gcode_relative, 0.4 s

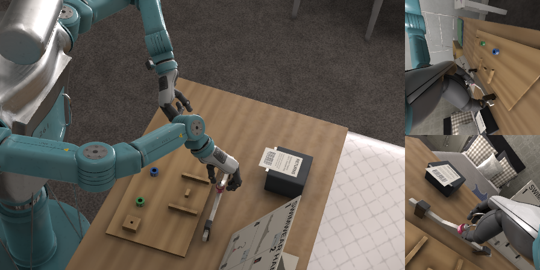R 650 21 109, 0 -1 -100, 100 -4 0, 30, tips 15 23 125, 24 68 125, 7 69 126. L 486 184 153, 67 1 -74, 0 100 2, 32, tips 15 -14 124, 15 -79 126, 6 -44 74. Base. Camera 848 -1118 1584, -15 65 -74, 95 29 6

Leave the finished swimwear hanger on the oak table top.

T1 G91 G1 X0.1 Y-0.2 Z47.7 A0.0 B0.0 C0.0 S50.3
T1 M100 (thumb) 0.0 -3.3 0.0
T1 M100 (index) 0.0 3.8 0.0
T1 M100 (middle) 0.0 4.5 0.0
T2 G91 G1 X0.0 Y0.0 Z0.0 A0.0 B0.0 C0.0 S32.1
